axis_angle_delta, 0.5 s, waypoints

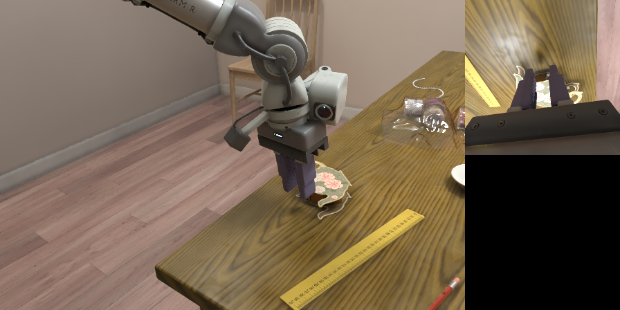R 632 -343 43, 16 1 -99, -13 99 -1, 23. Camera 261 -762 391, 46 76 -46, 83 -55 -8

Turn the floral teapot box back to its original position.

position: 0.6 -3.8 -1.2; rotation: 0.19 -0.53 -0.83 4.8
